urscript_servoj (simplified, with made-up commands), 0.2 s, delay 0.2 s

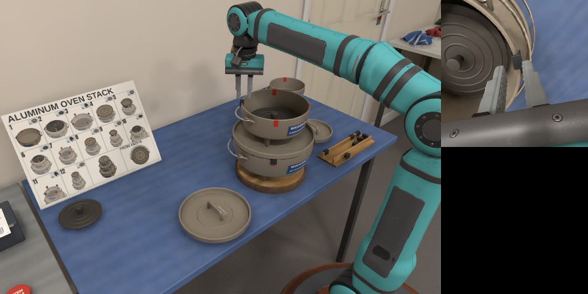R joints 23 -8 95 0 94 47, 527 -197 287, 0 0 -100, 94 35 0, 21. Camera 154 708 762, 37 -74 -57, -90 -44 -1
servoj([0.4006, -0.1438, 1.6543, -0.0010, 1.6320, 0.8175])
rq_move(207)

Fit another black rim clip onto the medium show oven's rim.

servoj([0.6046, -0.2340, 1.7133, -0.0062, 1.6597, 0.4495])
rq_move(189)
